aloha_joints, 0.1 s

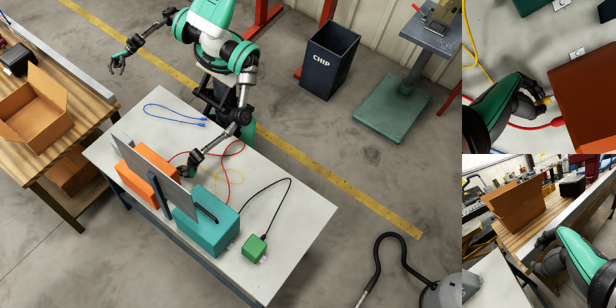R joints -38 49 43 137 32 -51 102, 443 -405 194, 71 41 -57, 50 -87 0, 32, tips 15 23 125, 24 70 125, 6 71 125, -10 40 66, -21 39 60. L joints 57 30 -30 56 59 -88 109, 638 250 60, 24 -80 -55, 6 -55 83, 14, tips 14 -31 125, 24 -59 126, 7 -60 126, -10 -41 61, -22 -40 55. Torso joints 290. Base. Camera 1189 1076 1936, -37 -32 -87, -63 77 -1
[0.997, 0.523, -0.526, 0.984, 1.035, -1.537, 1.901, 0.14, 0.014, -0.031, 0.125, 0.024, -0.059, 0.126, 0.007, -0.060, 0.126, -0.010, -0.041, 0.061, -0.022, -0.040, 0.055, -0.662, 0.857, 0.745, 2.389, 0.559, -0.884, 1.787, 0.34, 0.015, 0.023, 0.125, 0.024, 0.070, 0.125, 0.006, 0.071, 0.125, -0.010, 0.040, 0.066, -0.021, 0.039, 0.060, 0.290, 0.000, 0.000, 0.000]

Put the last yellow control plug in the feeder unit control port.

[0.999, 0.521, -0.527, 0.980, 1.034, -1.536, 1.900, 0.00, 0.015, -0.039, 0.123, 0.024, -0.056, 0.125, 0.006, -0.056, 0.124, -0.010, -0.042, 0.060, -0.021, -0.040, 0.055, -0.662, 0.857, 0.745, 2.389, 0.559, -0.884, 1.787, 0.33, 0.015, 0.023, 0.125, 0.023, 0.070, 0.125, 0.006, 0.071, 0.126, -0.010, 0.040, 0.066, -0.021, 0.039, 0.059, 0.290, 0.000, 0.000, 0.000]
